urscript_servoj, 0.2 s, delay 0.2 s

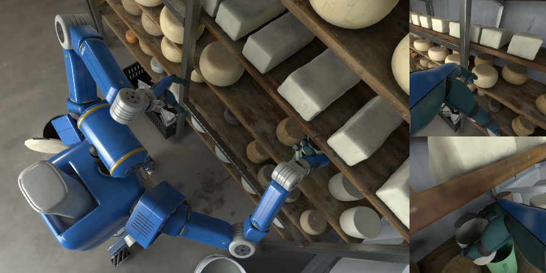R joints 46 66 4 101 44 -76 96, 664 -404 1129, 79 45 -42, 53 -85 8, 73, tips 16 4 125, 21 93 125, 4 90 125. L joints 150 58 -72 117 103 -103 158, 356 -9 1219, 57 -47 -68, -63 -78 2, 96, tips 15 12 123, 21 -106 124, 4 -106 125. Torso joints 408. Base. Camera 60 -309 1953, 33 20 -92, 75 -64 13
servoj([0.8078, 1.1450, 0.0777, 1.7669, 0.7603, -1.3258, 1.6764]) # right
rq_move(61) # right
set_thumb([0.016, 0.004, 0.125]) # right
set_index([0.021, 0.093, 0.125]) # right
set_middle([0.004, 0.090, 0.125]) # right
servoj([2.6201, 1.0199, -1.2497, 2.0340, 1.8012, -1.7980, 2.7516]) # left
rq_move(0) # left
set_thumb([0.015, 0.012, 0.123]) # left
set_index([0.021, -0.106, 0.124]) # left
set_middle([0.004, -0.106, 0.125]) # left
set_torso([0.408])
set_base([0.000, 0.000, 0.0000])

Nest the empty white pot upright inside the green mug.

servoj([0.7601, 1.1834, 0.1284, 1.7054, 0.8173, -1.2711, 1.6090]) # right
rq_move(101) # right
set_thumb([0.017, 0.017, 0.125]) # right
set_index([0.021, 0.085, 0.126]) # right
set_middle([0.004, 0.086, 0.125]) # right
servoj([2.6199, 1.0218, -1.2494, 2.0342, 1.8014, -1.7984, 2.7504]) # left
